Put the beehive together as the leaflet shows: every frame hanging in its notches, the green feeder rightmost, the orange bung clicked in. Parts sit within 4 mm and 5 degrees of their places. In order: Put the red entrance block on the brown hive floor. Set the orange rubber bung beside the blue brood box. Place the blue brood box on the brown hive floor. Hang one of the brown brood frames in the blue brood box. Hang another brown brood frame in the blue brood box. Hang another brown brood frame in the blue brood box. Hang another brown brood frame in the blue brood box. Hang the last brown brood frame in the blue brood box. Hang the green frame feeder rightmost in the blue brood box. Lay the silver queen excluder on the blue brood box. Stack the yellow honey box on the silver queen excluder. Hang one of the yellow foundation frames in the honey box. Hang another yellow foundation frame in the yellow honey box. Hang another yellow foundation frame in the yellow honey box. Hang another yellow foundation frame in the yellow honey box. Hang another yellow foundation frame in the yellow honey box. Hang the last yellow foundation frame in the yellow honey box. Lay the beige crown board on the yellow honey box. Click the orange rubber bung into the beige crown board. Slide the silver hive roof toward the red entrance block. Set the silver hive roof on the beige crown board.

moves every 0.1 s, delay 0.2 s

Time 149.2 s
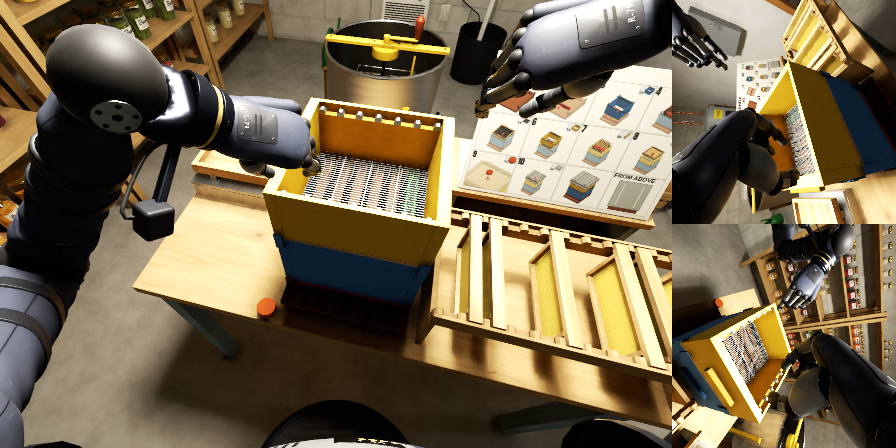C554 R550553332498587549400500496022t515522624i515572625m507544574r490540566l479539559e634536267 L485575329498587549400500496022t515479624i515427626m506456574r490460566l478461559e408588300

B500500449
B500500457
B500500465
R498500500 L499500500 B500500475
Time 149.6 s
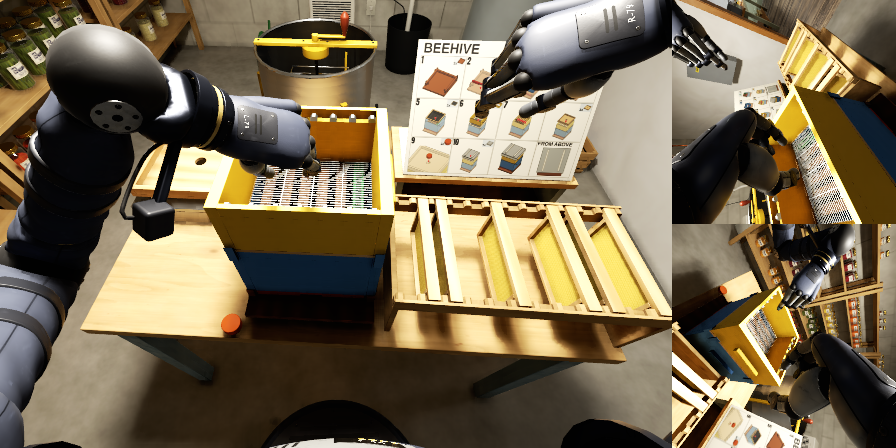C554 R550553332498587549400500496022t515522624i515572625m507544574r490540566l479539559e634536267 L485575329498587549400500496022t515479624i515427626m506456574r490460566l478461559e407588300

L498500500 B500500484
hold
hold
hold
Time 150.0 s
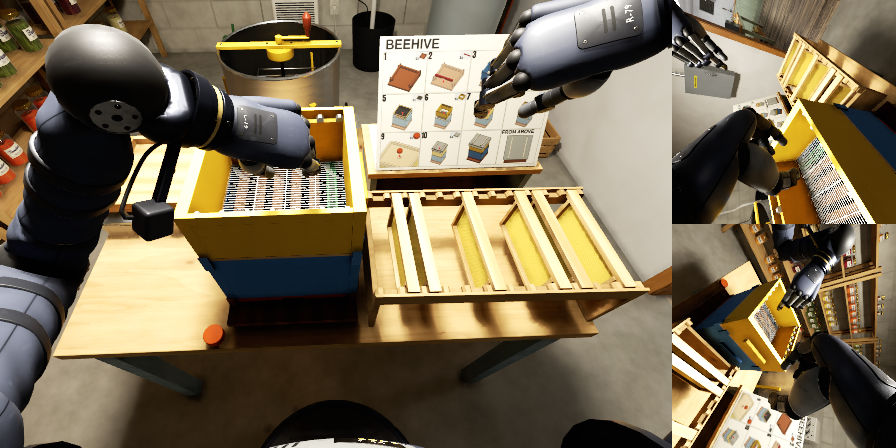C554 R549553332498587550400500496022t515522624i515572625m507544574r490540566l479539559e634536268 L484575329498587549400500496022t515479624i515427626m506456574r490460566l478461559e407588300

hold
hold
R499507501499500500500t500503500i500498500 L494500502
R497515502498500500500t500505500i500496500 L485500504
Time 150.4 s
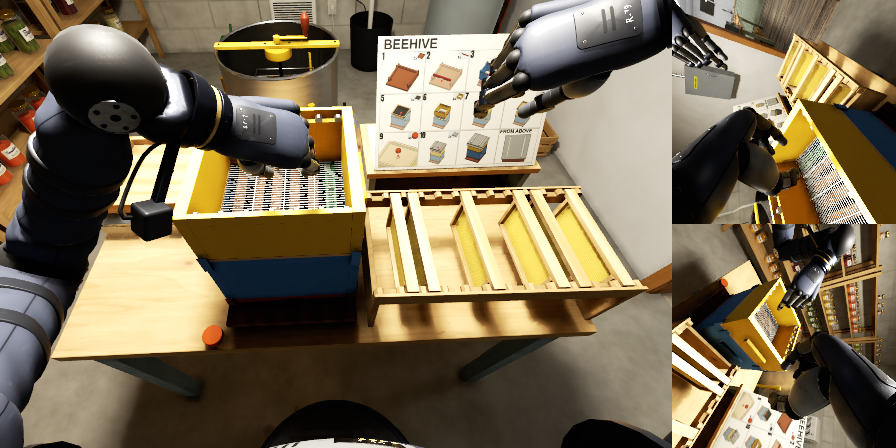C554 R549553332498587549400500496022t515522624i515572625m507544574r490540566l479539559e634536268 L484575329498587549400500496022t515479624i515427626m506456574r490460566l478461559e407588300

R494526504496500500500 L473499507499500500500
R491537505495500500500t499500500i500501500 L462499511
R490546507494500499500t500507499i501493499m500500499r500500499 L454500514498500500500
R489551507493500499500t500501500i500498500m499500500r499500500 L449500515498500500500
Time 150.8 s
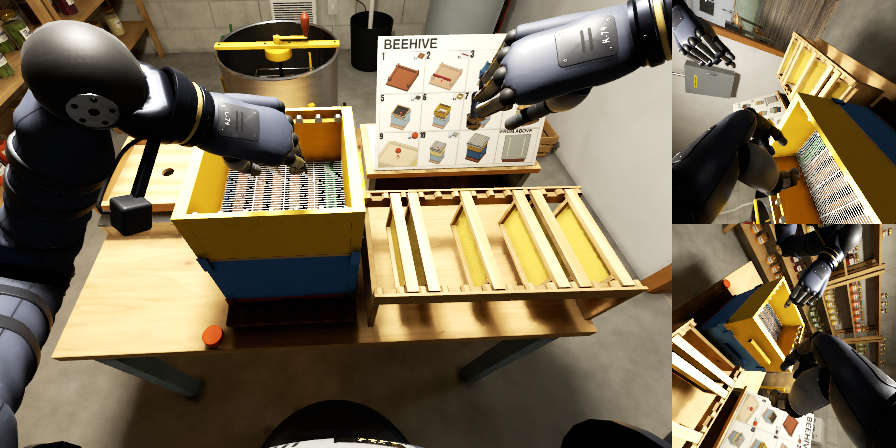C554 R548559333498589546400499496016t515526624i515569625m507544574r490540566l479539559e634538269 L478575331498587549400500496022t515479624i515427626m506456574r490460566l478461559e402588296

R489553508493500500500t501508499i501492499m500500499r500500499e494507515 L446500516498499500500e474499474
R489553508493500500500t500497501i499501501m500500501r500500501e493506517 L446499516498499500500
R490553508493500500500 L447499515498500500500
R490554508493500500500 L447499515
